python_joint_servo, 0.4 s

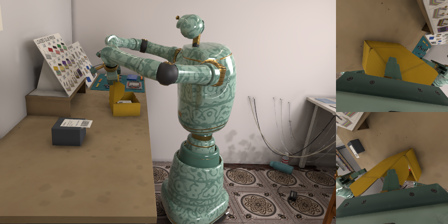R joints 111 54 -90 97 -79 79 -148, 541 -170 183, 6 64 -77, -25 -73 -63, 0. L joints 108 33 -87 84 -81 82 -151, 562 50 179, -7 -63 -77, 11 -77 62, 0. Torso joints 239. Base. Camera 680 1431 528, -28 -90 -33, -96 27 9
right.servo_j([1.934, 0.946, -1.564, 1.696, -1.382, 1.382, -2.575])
right.gripper.move(0.000)
left.servo_j([1.881, 0.572, -1.515, 1.458, -1.409, 1.426, -2.642])
left.gripper.move(0.000)
torso.move(0.239)
base.move(0.000, 0.000, 0.000)

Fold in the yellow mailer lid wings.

right.servo_j([1.934, 1.036, -1.550, 1.883, -1.399, 1.329, -2.461])
left.servo_j([1.893, 0.669, -1.522, 1.669, -1.407, 1.346, -2.510])
torso.move(0.237)
